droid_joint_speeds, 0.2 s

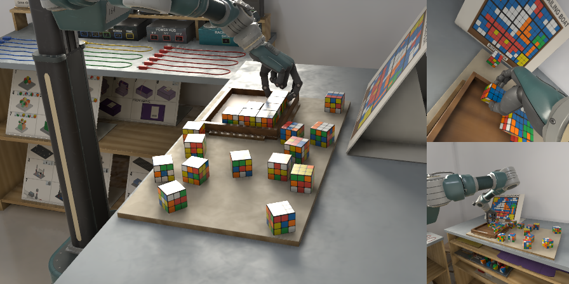R joints 99 26 -118 107 49 -63 97, 556 -2 63, 1 0 -100, 100 2 1, 42, tips 15 18 124, 24 75 126, 6 75 125, -10 42 56, -22 42 51. Torso joints 639. Base. Camera 942 -1360 657, -35 82 -46, 93 36 -6

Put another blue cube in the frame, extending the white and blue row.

[0.00, 0.00, 0.00, 0.00, 0.00, 0.00, 0.00, 0.51, 0.000, -0.005, 0.000, 0.000, 0.006, 0.000, 0.000, 0.005, 0.000, 0.000, -0.002, 0.005, 0.000, 0.000, 0.000, 0.000, 0.000, 0.000, 0.00]
